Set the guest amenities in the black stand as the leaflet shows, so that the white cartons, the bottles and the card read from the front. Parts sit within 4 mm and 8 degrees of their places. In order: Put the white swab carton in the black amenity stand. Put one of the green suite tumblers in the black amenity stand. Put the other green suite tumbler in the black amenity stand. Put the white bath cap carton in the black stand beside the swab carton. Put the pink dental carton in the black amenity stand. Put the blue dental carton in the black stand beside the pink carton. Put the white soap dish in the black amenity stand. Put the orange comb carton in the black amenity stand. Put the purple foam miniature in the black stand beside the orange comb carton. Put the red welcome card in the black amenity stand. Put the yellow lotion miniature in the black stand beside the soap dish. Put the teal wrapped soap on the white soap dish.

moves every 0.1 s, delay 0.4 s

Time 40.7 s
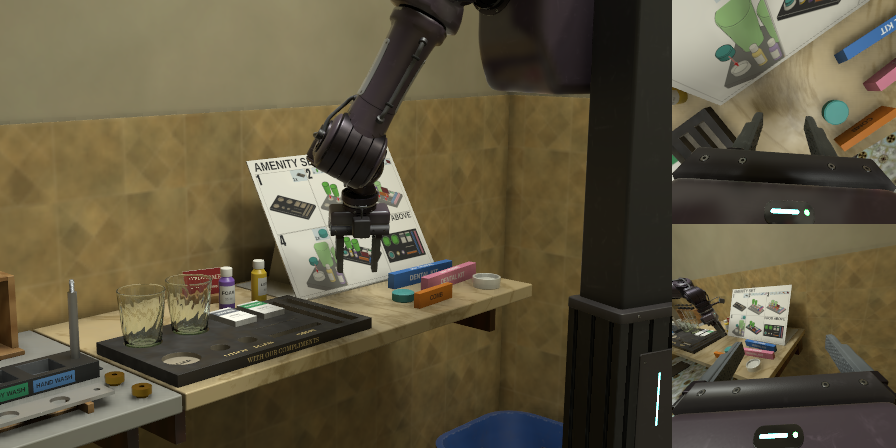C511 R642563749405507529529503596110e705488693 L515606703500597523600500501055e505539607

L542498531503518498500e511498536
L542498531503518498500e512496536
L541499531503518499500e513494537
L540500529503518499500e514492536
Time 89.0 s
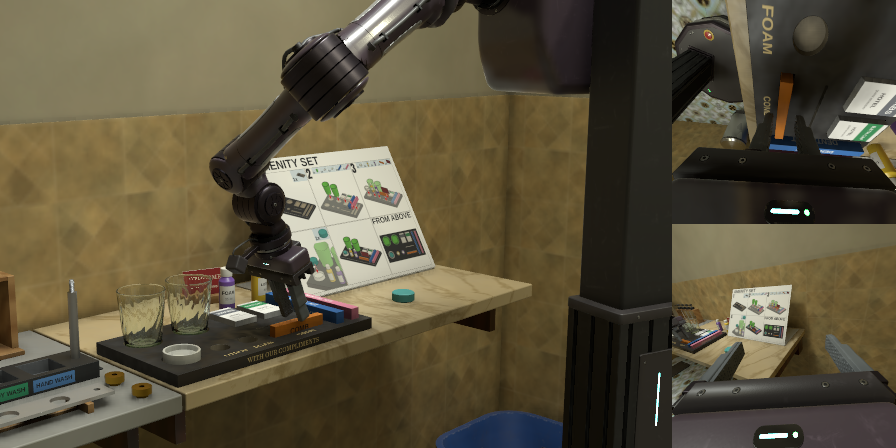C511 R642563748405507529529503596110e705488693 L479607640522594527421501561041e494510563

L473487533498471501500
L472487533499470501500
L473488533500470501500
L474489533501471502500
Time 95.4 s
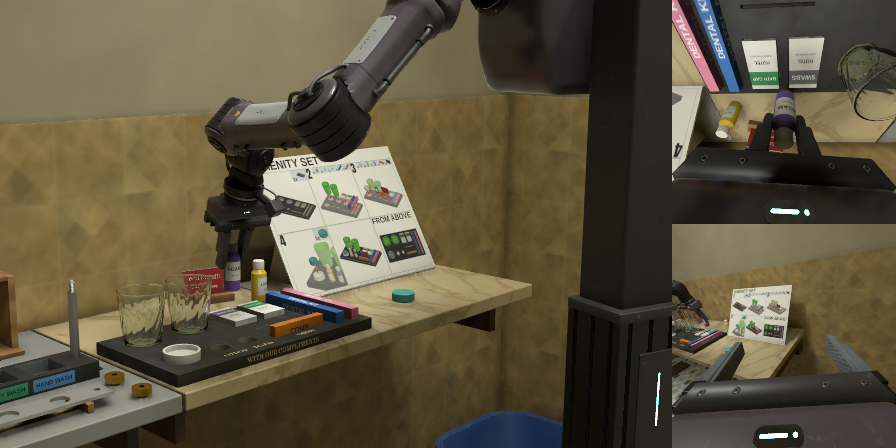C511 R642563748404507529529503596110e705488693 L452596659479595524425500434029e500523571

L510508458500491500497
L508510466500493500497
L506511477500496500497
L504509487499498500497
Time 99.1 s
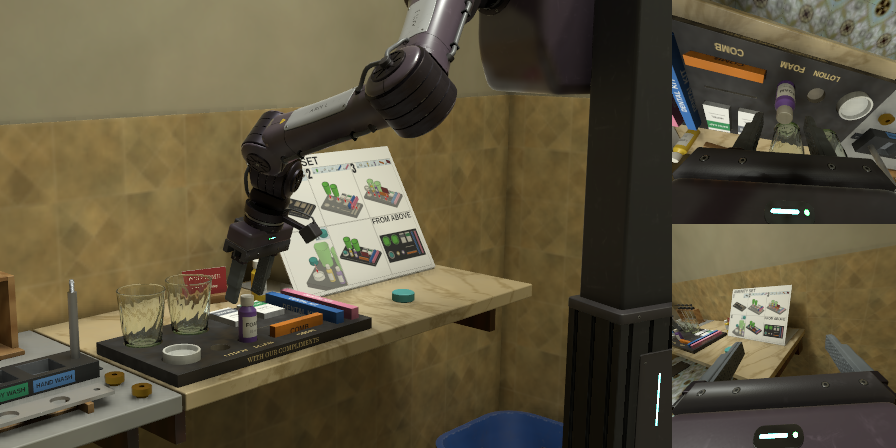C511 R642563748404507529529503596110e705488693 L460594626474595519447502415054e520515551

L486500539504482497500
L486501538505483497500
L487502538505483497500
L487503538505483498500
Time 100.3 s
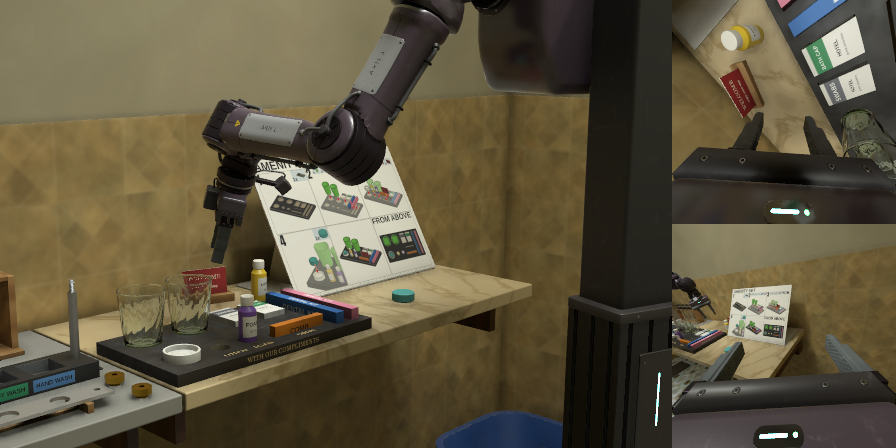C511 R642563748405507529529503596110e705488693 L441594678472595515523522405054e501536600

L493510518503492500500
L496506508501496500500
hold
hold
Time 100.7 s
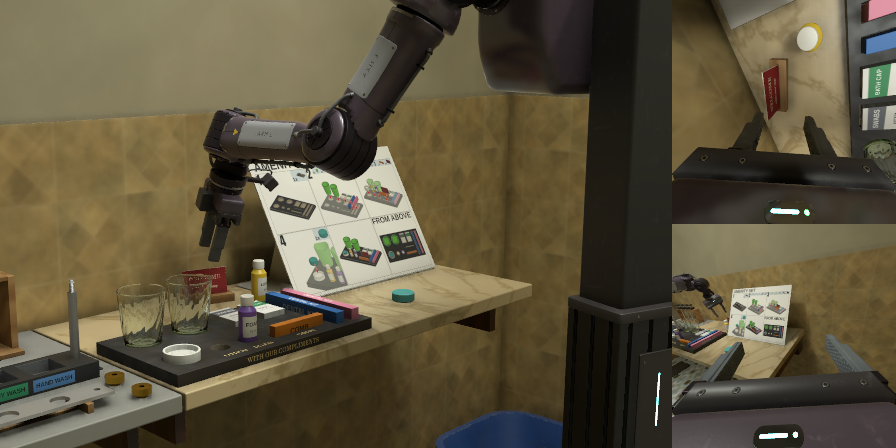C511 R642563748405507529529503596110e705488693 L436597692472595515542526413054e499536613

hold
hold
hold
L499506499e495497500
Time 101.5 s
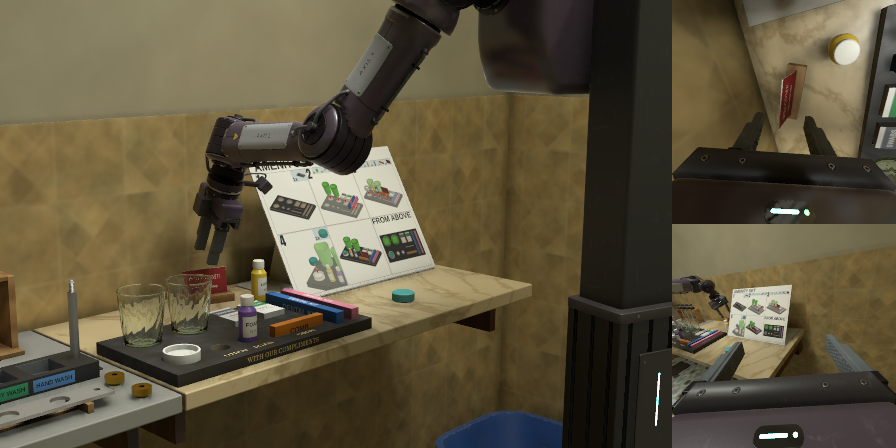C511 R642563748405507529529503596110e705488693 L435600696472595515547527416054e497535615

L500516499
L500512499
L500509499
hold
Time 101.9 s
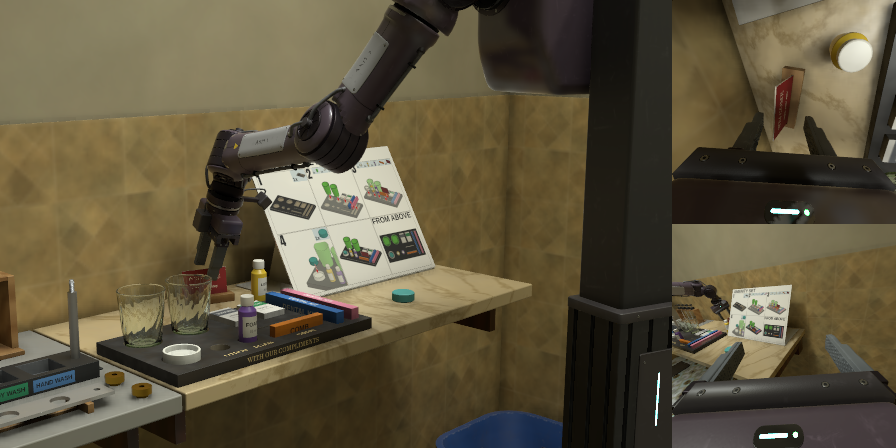C511 R642563748405507529529503596110e705488693 L435610696472595515547527416054e497534616

hold
hold
L501500498501500500460
L500500498501500500460
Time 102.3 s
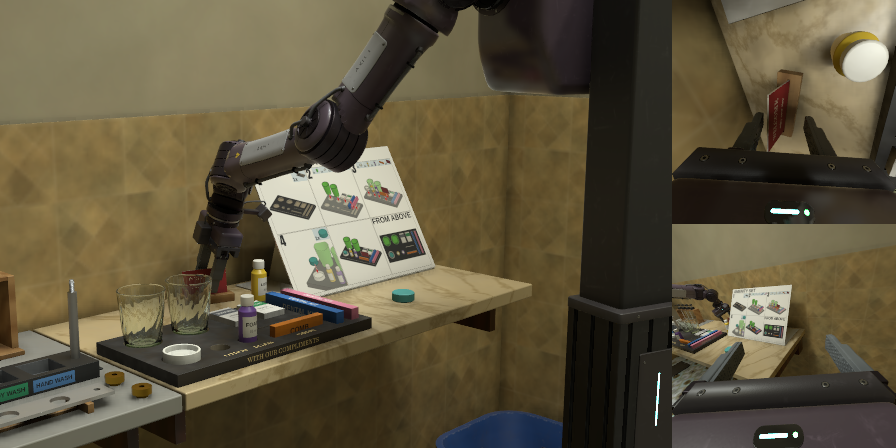C511 R642563748405507529529503596110e705488693 L435613696472595515547527416054e496534617

L500500499500500500460
hold
L500499499500500500460
L500499498500500500470
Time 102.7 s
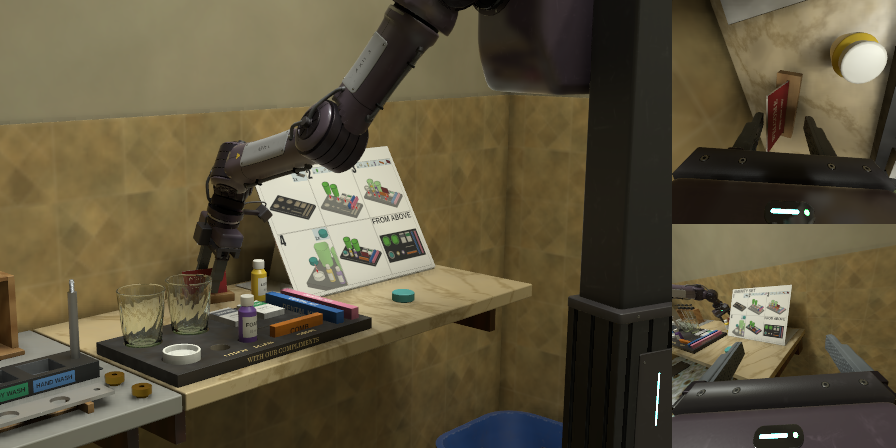C511 R642563748405507529529503596110e705488693 L435613695472595516547528416054e497534616

hold
L500500499
hold
hold
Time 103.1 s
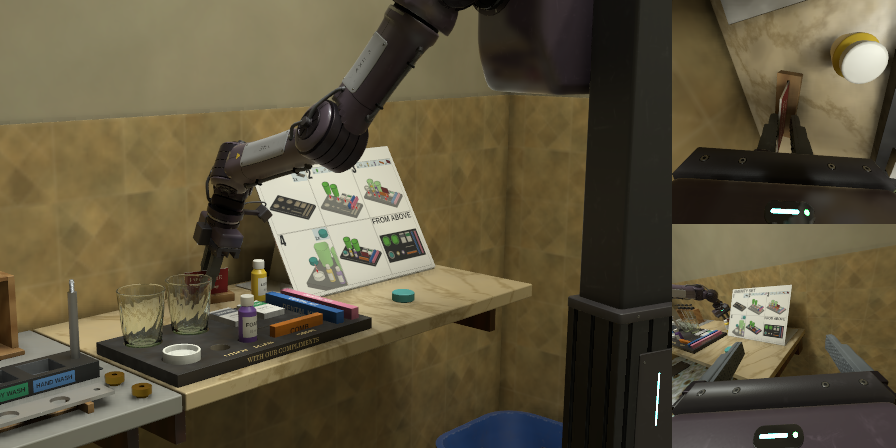C511 R642563748405507529529503596110e705488693 L435613696472595515547528416014e497534617

hold
hold
L500493499
L501486497
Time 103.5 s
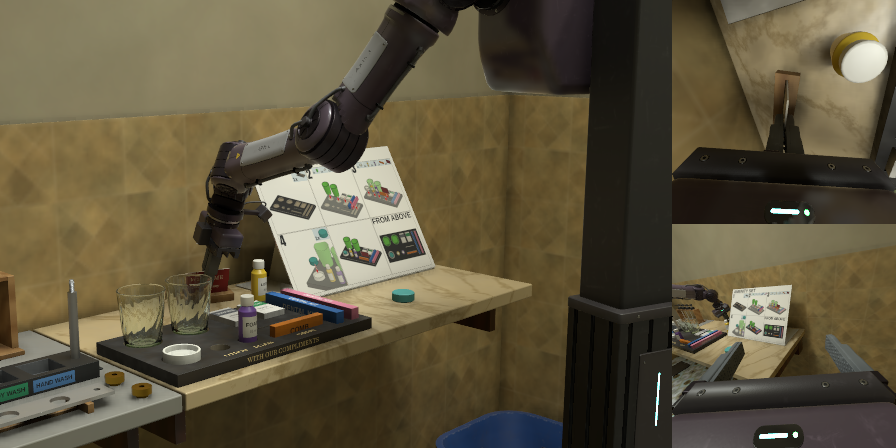C511 R642563748405507529529503596110e705488693 L435613696471595515547528416001e497534617

L506480491499498499500
L513479481498497498500
L521483470497496498500e514509480
L528488461495494497500e521511478
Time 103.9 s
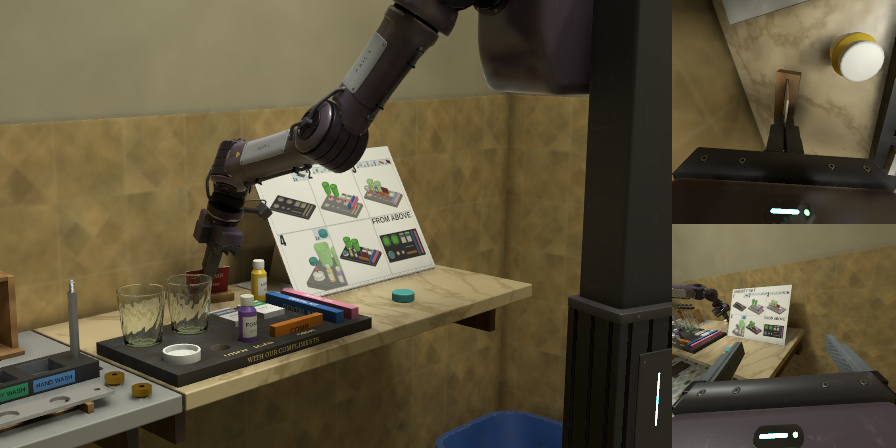C511 R642563749405507529529503596110e705488693 L435609695472595515548527416001e497534616

L531492457494493496500
L531495456494493496500
L531497455494493496500
L532498455494493495500
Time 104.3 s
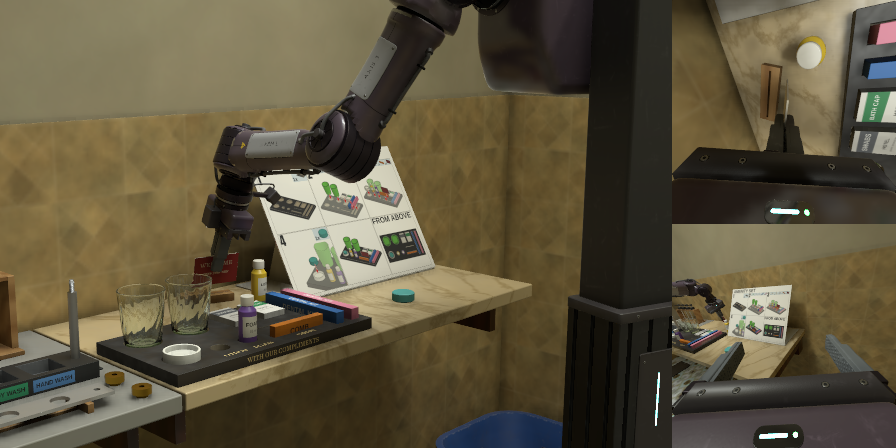C511 R642563748405507529529503596110e705488693 L445602681474596507555521419001e504539607

L533501455495492495500
L532504456495493495500
L528508460495494496500
L523512468496495496500e520500490
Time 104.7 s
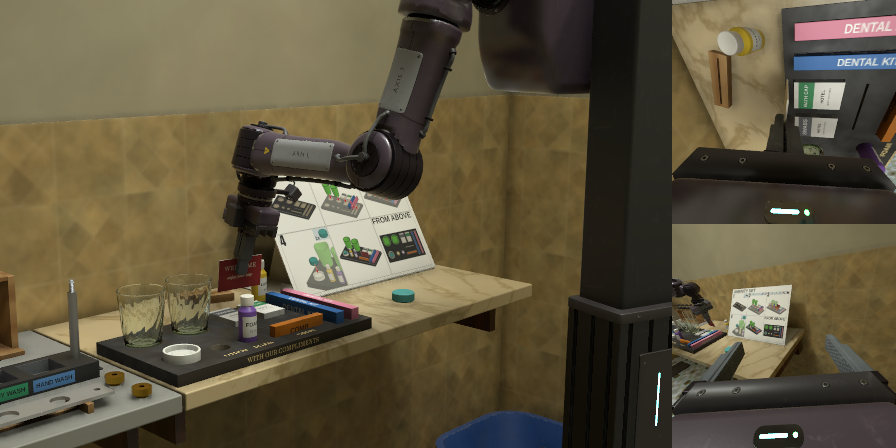C511 R642563748405507529529503596110e705488693 L457600665479598498563512423001e522545601

L515515478497496497500
L508516488
L503510494499499499500
hold
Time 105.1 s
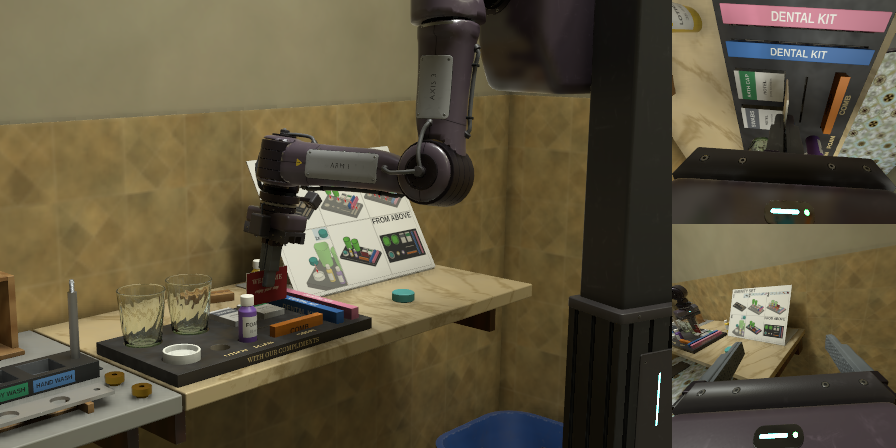C511 R643563748404507529529503596110e705488693 L471604647486599490571502429001e536546596

hold
hold
L500500499
L500501499
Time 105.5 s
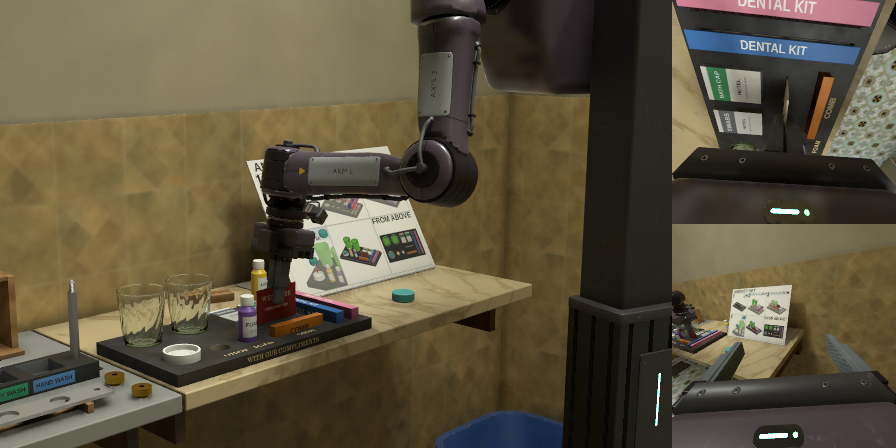C511 R642563748405507529529503596110e705488693 L472608644488599488572500431001e536545592

L499503499
L499504499
L500504499
L500504499
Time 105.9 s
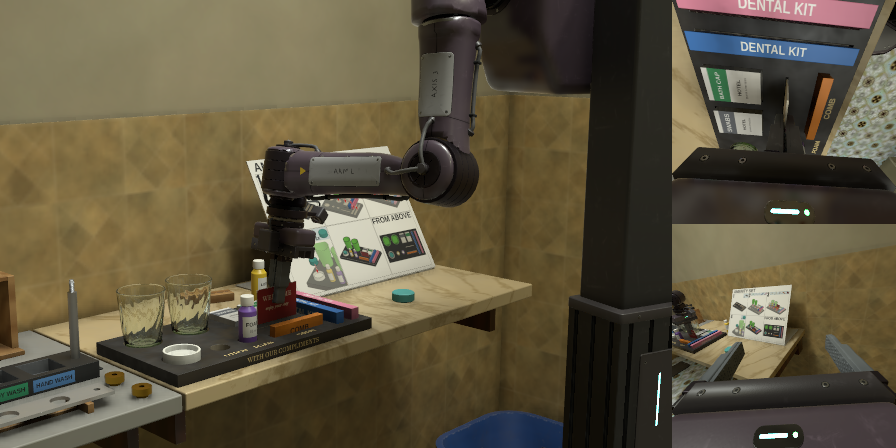C511 R642563748405507529529503596110e705488693 L472608645488599488572501430001e536545592

L500504499
hold
L500503498
hold
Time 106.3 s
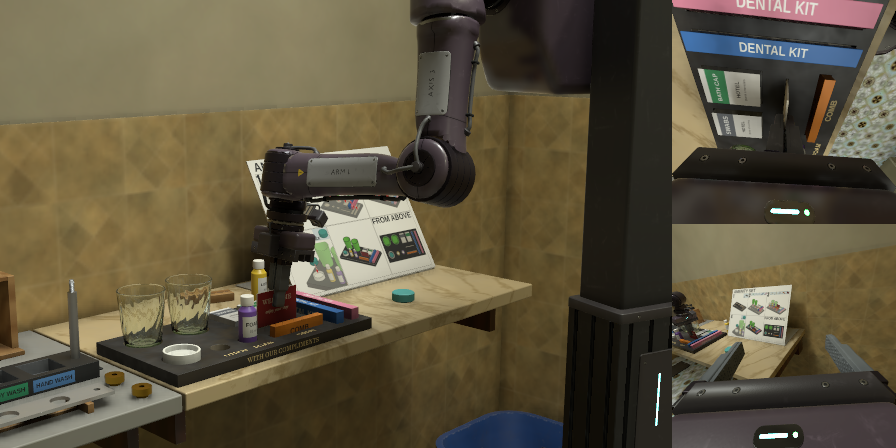C511 R642563748405507529529503596110e705488693 L472610645488599488572501430001e534544590

L500503499499500500500
hold
hold
L500501499500500500500
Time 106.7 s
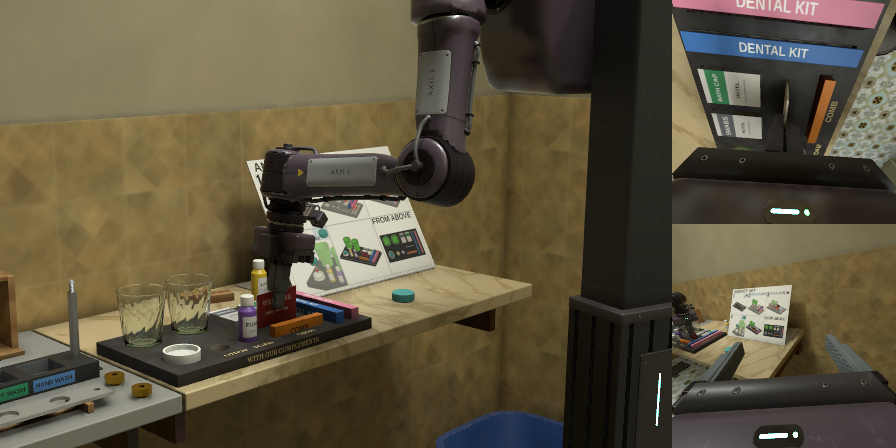C511 R642563748405507529529503596110e705488693 L472610645488599489572501430001e534544590

L500498499
hold
L499498498499500501500
L499500497
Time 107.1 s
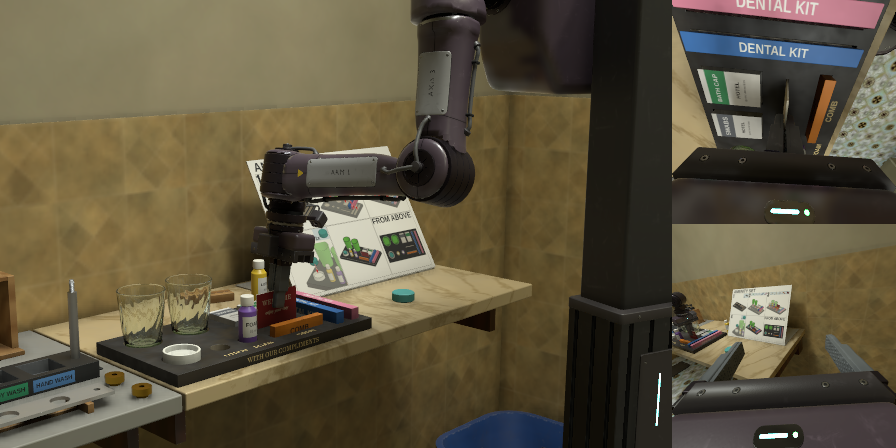C511 R642563748405507529529503596110e705488693 L472610645488599488572500430001e534545591

L499502498
L499503499
L500503499
L500502499
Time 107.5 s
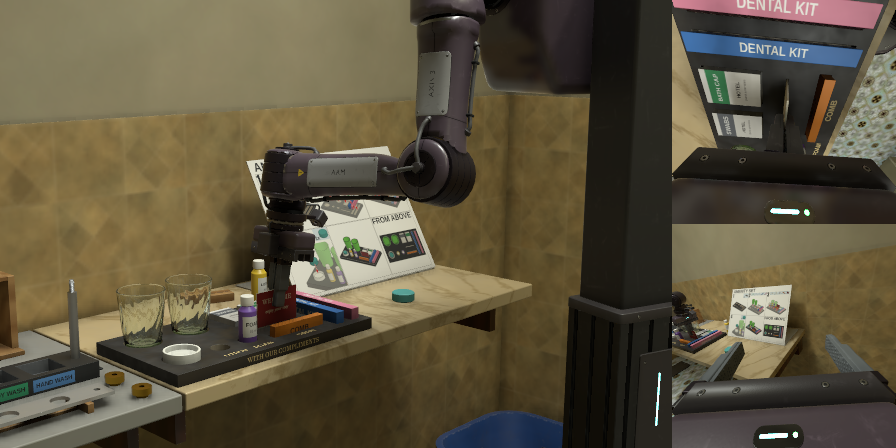C511 R642563748405507529529503596110e705488693 L472609645488598487572500430001e534545591

hold
hold
L500502499
L500504499
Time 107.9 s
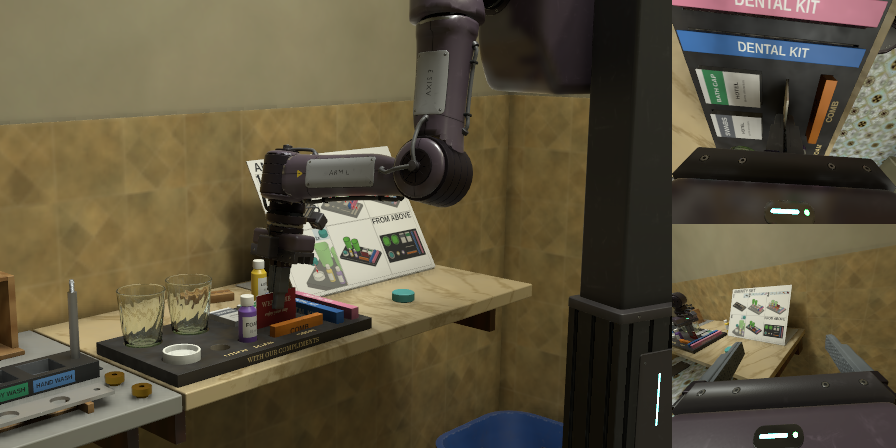C511 R642563748405507529529503596110e705488693 L472611645488598487572500430001e533544590

L499505498
L499504498
L500502499
hold
hold
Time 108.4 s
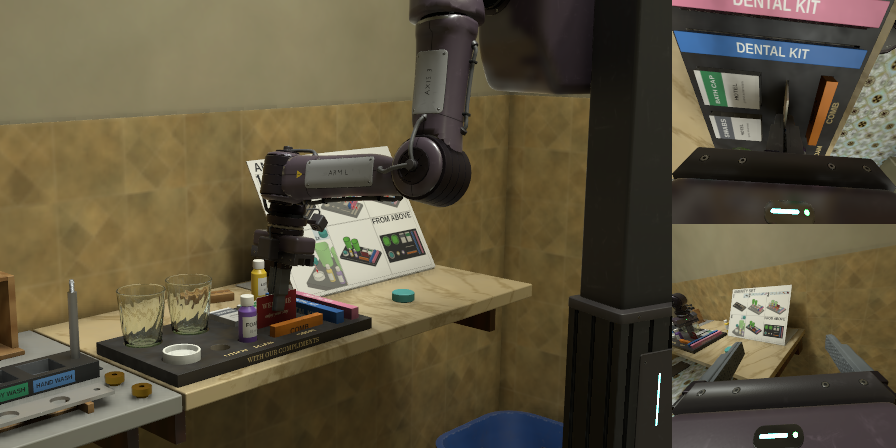C511 R642563748405507529529503596110e705488693 L472612645488598487572500430001e532544589

hold
L500500499500500500515
hold
hold
hold
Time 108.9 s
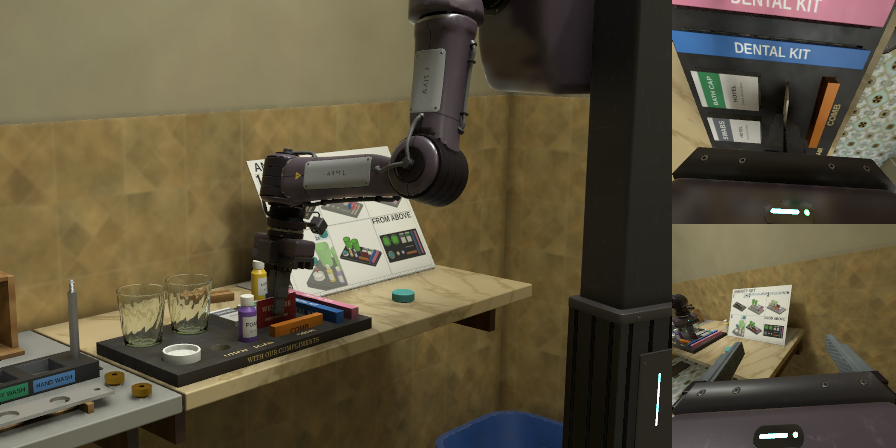C511 R642563748405507529529503596110e705488693 L472613645488598487572500430001e531544588

hold
hold
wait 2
L500491499500500500532
L500481500
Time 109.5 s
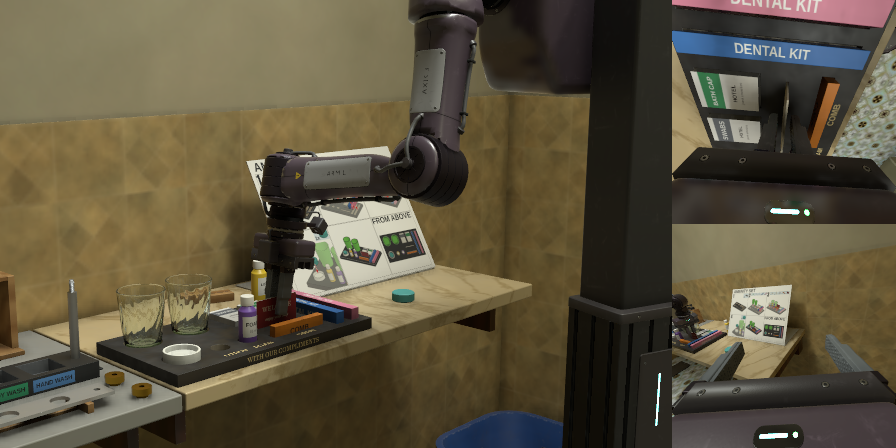C511 R642563748405507529529503596110e705488693 L472613645488598487572500430016e531544588

L499473506501504500500
L497469513501510500500
L493474524501519500500
L490482534501527501500
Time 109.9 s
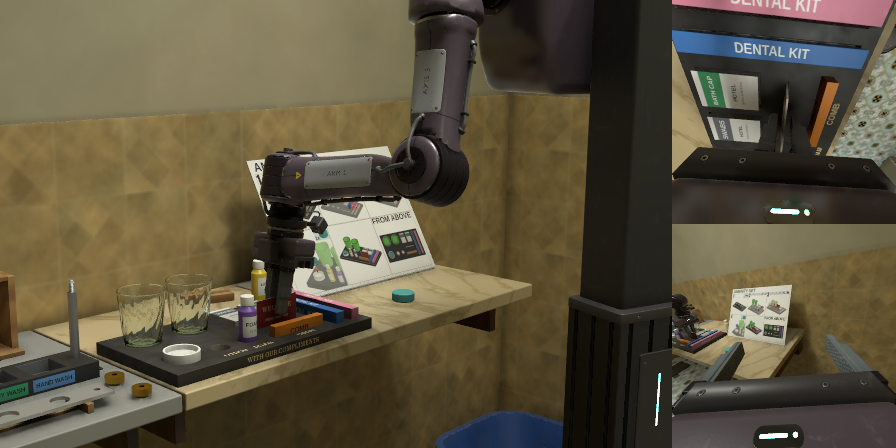C511 R642563748405507529529503596110e705488693 L472610645488598487572500430016e535545591

L488488539502530502500
L489490540502530502500
L490491540501530503500
L490492540501530504500
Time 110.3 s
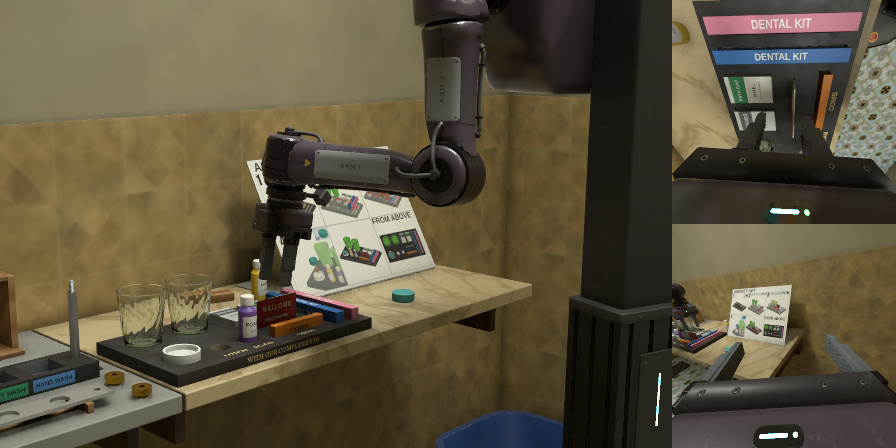C511 R643563748405507529529503596110e705488693 L470598653485599492555502417048e537547604

L489494540500530505500
L490494540500530505500e458489501
L490496537500528505500
L491498534500525505500
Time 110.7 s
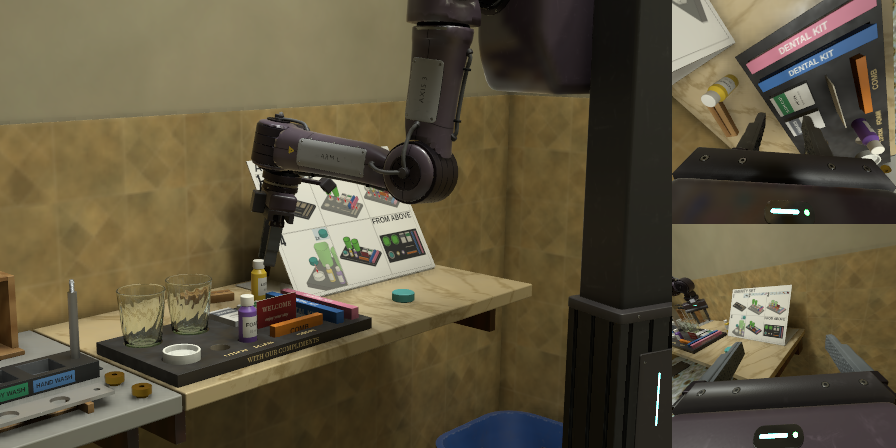C511 R642563748405507529529503596110e705488693 L465594672479598502512504401048e524546608

L493502527500520505500
L495505519500515504500
L497504509501508502500
hold
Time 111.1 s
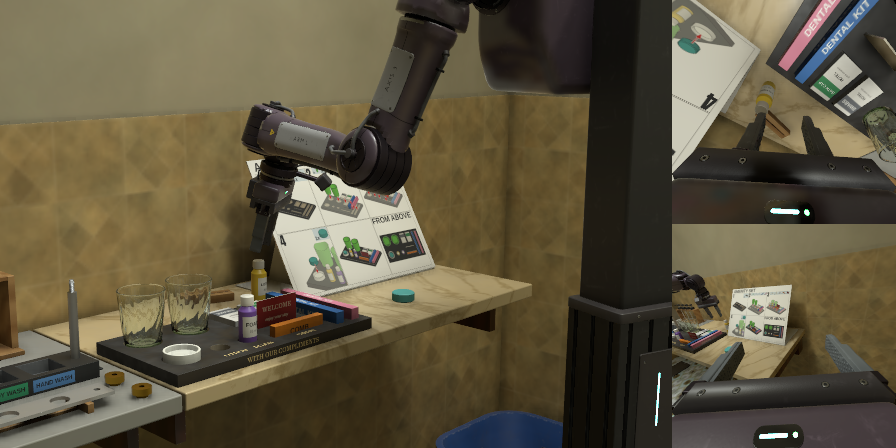C511 R642563748405507529529503596110e705488693 L460592691474596512464502407048e506540609

hold
L500499499500500500500
hold
L500500499500500500494
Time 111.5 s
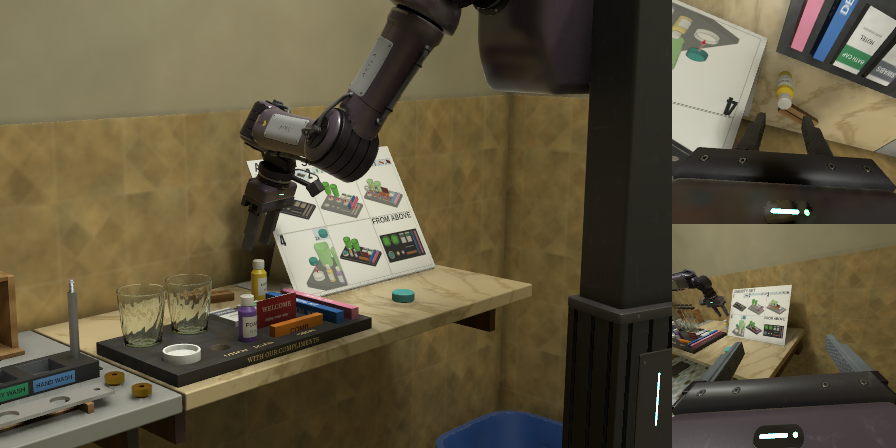C511 R642563748405507529529503596110e705488693 L459594696472595516451500413048e500537608

hold
hold
hold
L499501499
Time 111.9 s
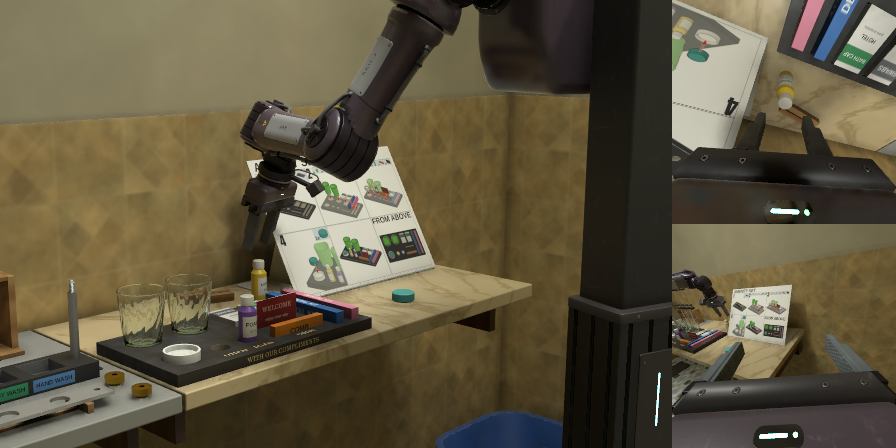C511 R642563748405507529529503596110e705488693 L459594696472595516451500413048e500537609

L499507499
L499515498
L500522498
L500525499
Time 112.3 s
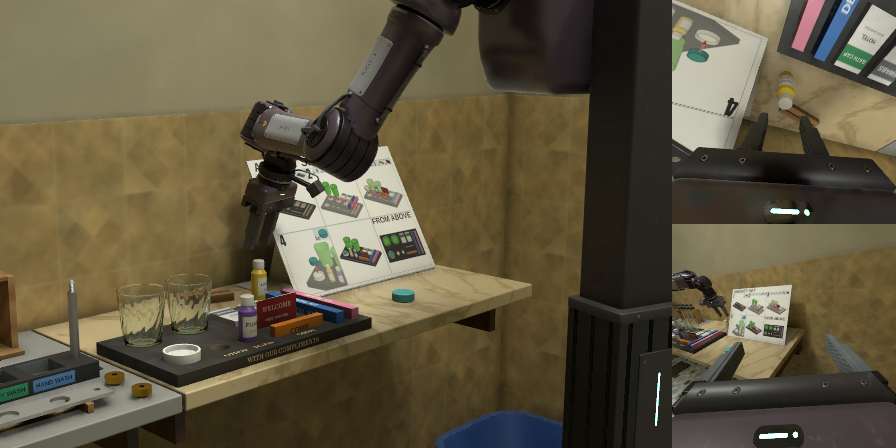C511 R642563748405507529529503596110e705488693 L459594696472595516451500413042e500536609

L499524499
L500521499
L500516498
L500511498
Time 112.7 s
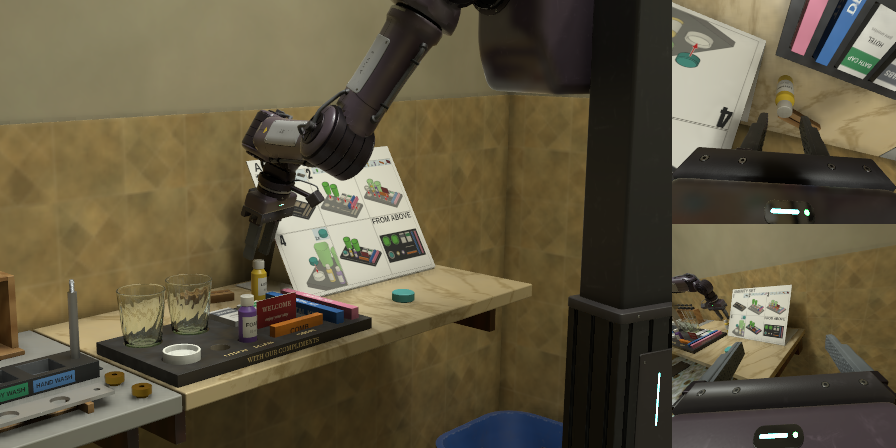C511 R642563748405507529529503596110e705488693 L459603696472595515451500413042e498535607

L500505499
L500501499
hold
hold
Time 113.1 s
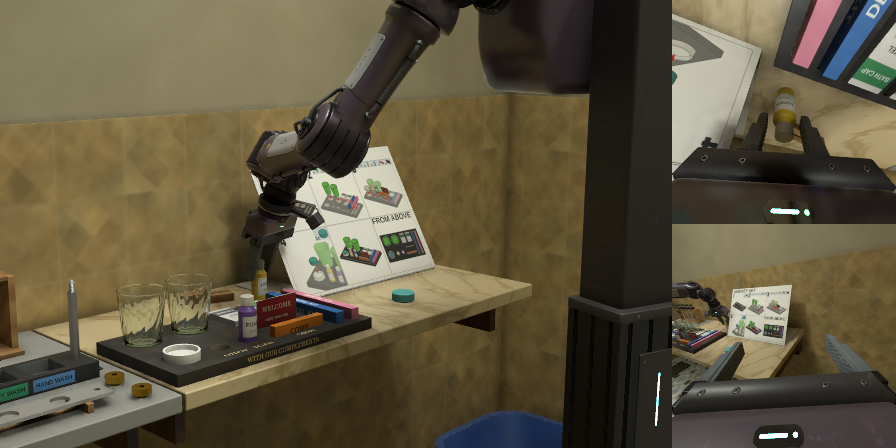C511 R642563748405507529529503596110e705488693 L459611696472595515451500413042e497535607

L500500499500500500497
L500500499500500500497
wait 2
L499499498501500500497
hold
L500500499500500500497
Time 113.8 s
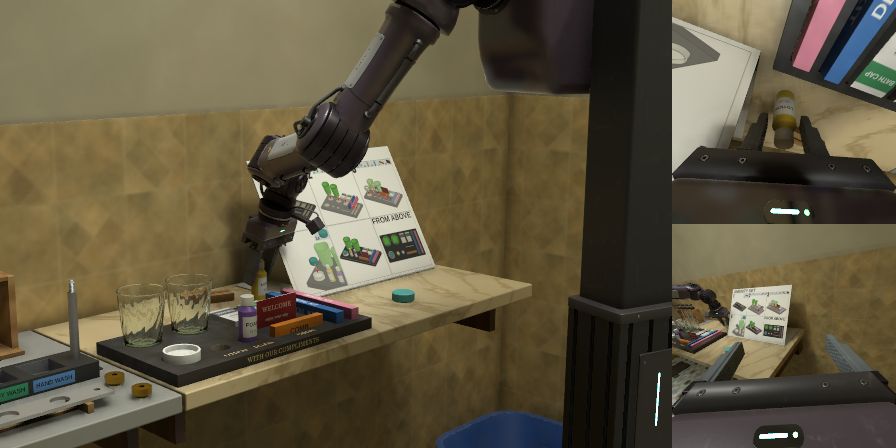C511 R642563748405507529529503596110e705488693 L459611696472595516451500413039e497535607

hold
L500499499500500500497
hold
L499500498500500500497
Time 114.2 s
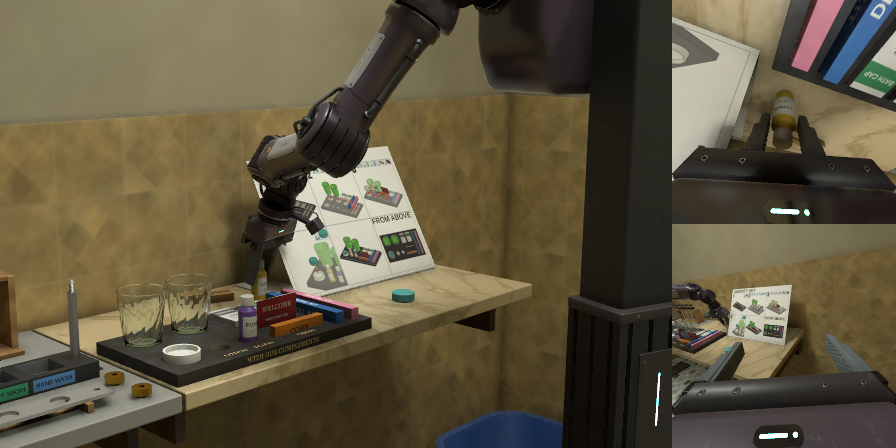C511 R642563748405507529529503596110e705488693 L459611696472595516451500413033e497534607

hold
L500500499500500500497
hold
L500500499500500500497
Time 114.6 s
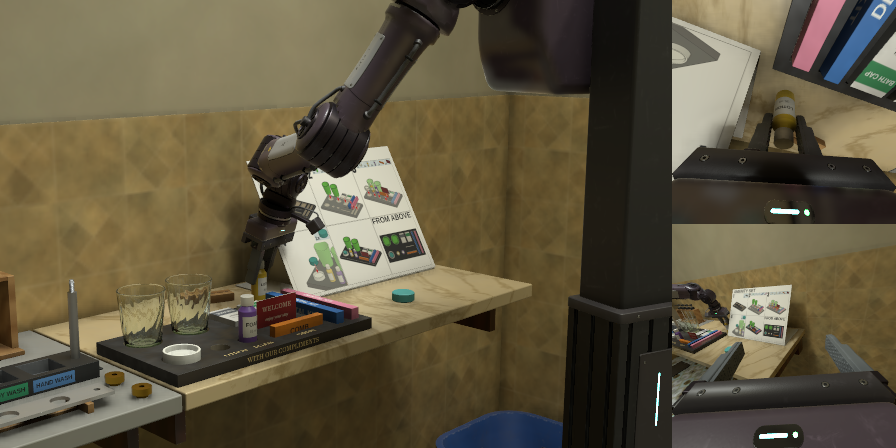C511 R642563748405507529529503596110e705488693 L459611696472595516451500413029e497535607

L500500499500500500497
L500500499500500500497
L500500499500500500497
L500500499500500500497
L500496498500500500497
L499489497500500500497
L498481492500501500497
L498476483500503500497e499498485
